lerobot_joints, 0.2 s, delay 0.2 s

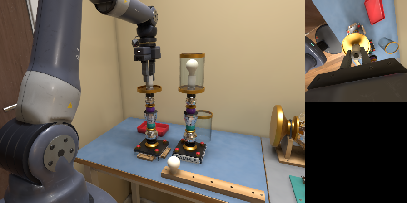R joints -2 27 69 0 84 99, 530 14 326, 0 -1 -100, 99 -13 0, 29. Torso joints 461. Base. Camera -122 -348 458, 84 45 -29, 46 -89 -4
{"j1.pos": -1.8, "j2.pos": 27.0, "j3.pos": 69.0, "j4.pos": -0.3, "j5.pos": 84.2, "j6.pos": 99.1, "grip.pos": 26, "t1.pos": 461.0, "forward.pos": 0.0, "left.pos": 0.0, "turn_left.pos": 0.0}

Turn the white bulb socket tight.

{"j1.pos": -1.9, "j2.pos": 26.5, "j3.pos": 69.5, "j4.pos": -0.5, "j5.pos": 83.4, "j6.pos": 99.9, "grip.pos": 37, "t1.pos": 461.0, "forward.pos": -0.2, "left.pos": 0.1, "turn_left.pos": 0.0}
